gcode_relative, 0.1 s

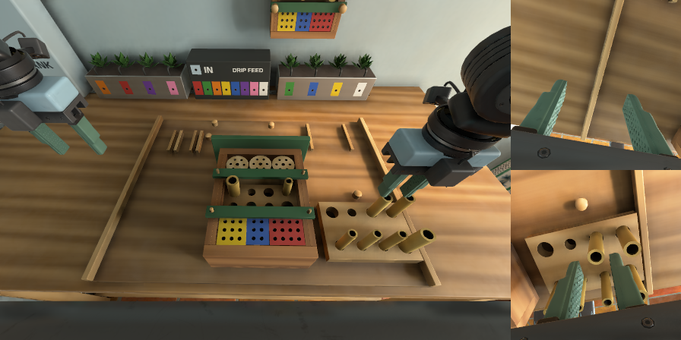R 388 -249 127, 0 0 -100, -1 -100 0, 30. L 455 319 165, 1 -1 -100, -1 -100 1, 61. Base. Head 0 53. Camera 197 0 436, 60 0 -80, 0 -100 0

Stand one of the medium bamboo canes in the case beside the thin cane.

T1 G91 G1 X0.2 Y0.0 Z-4.3
